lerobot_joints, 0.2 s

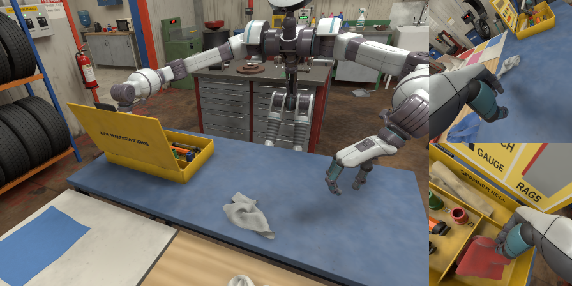R joints 88 58 -56 68 72 -82 7, 778 -570 58, -43 2 -90, 90 -3 -43, 0, tips 19 42 154, 30 61 154, 6 62 155. L joints 110 48 -84 62 114 -65 -52, 892 356 156, 0 0 -100, -50 86 0, 40, tips 21 -28 153, 30 -88 155, 6 -88 154. Torso joints 455. Base. Camera 1564 294 668, -76 -41 -51, -44 89 -7
{"right_j1.pos": 87.8, "right_j2.pos": 57.6, "right_j3.pos": -56.3, "right_j4.pos": 67.7, "right_j5.pos": 72.0, "right_j6.pos": -81.7, "right_j7.pos": 7.3, "right_grip.pos": 0, "right_thumb_x.pos": 19.4, "right_thumb_y.pos": 42.0, "right_thumb_z.pos": 153.9, "right_index_x.pos": 30.0, "right_index_y.pos": 60.9, "right_index_z.pos": 154.4, "right_middle_x.pos": 6.2, "right_middle_y.pos": 61.8, "right_middle_z.pos": 154.8, "left_j1.pos": 110.1, "left_j2.pos": 47.7, "left_j3.pos": -83.6, "left_j4.pos": 62.1, "left_j5.pos": 114.1, "left_j6.pos": -65.2, "left_j7.pos": -51.9, "left_grip.pos": 33, "left_thumb_x.pos": 21.1, "left_thumb_y.pos": -28.1, "left_thumb_z.pos": 153.4, "left_index_x.pos": 29.8, "left_index_y.pos": -87.8, "left_index_z.pos": 154.9, "left_middle_x.pos": 5.8, "left_middle_y.pos": -88.2, "left_middle_z.pos": 154.4, "t1.pos": 455.4, "forward.pos": 0.0, "left.pos": 0.0, "turn_left.pos": 0.0}

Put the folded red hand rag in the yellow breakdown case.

{"right_j1.pos": 89.7, "right_j2.pos": 55.3, "right_j3.pos": -57.1, "right_j4.pos": 63.8, "right_j5.pos": 71.6, "right_j6.pos": -84.8, "right_j7.pos": 5.7, "right_grip.pos": 0, "right_thumb_x.pos": 23.7, "right_thumb_y.pos": 64.1, "right_thumb_z.pos": 147.0, "right_index_x.pos": 28.9, "right_index_y.pos": 48.8, "right_index_z.pos": 149.6, "right_middle_x.pos": 6.7, "right_middle_y.pos": 55.4, "right_middle_z.pos": 151.6, "left_j1.pos": 110.1, "left_j2.pos": 47.7, "left_j3.pos": -83.6, "left_j4.pos": 62.1, "left_j5.pos": 114.2, "left_j6.pos": -65.2, "left_j7.pos": -51.8, "left_grip.pos": 33, "left_thumb_x.pos": 21.2, "left_thumb_y.pos": -28.5, "left_thumb_z.pos": 153.4, "left_index_x.pos": 29.7, "left_index_y.pos": -87.8, "left_index_z.pos": 154.9, "left_middle_x.pos": 5.8, "left_middle_y.pos": -87.7, "left_middle_z.pos": 154.3, "t1.pos": 455.4, "forward.pos": 0.0, "left.pos": 0.0, "turn_left.pos": 0.0}
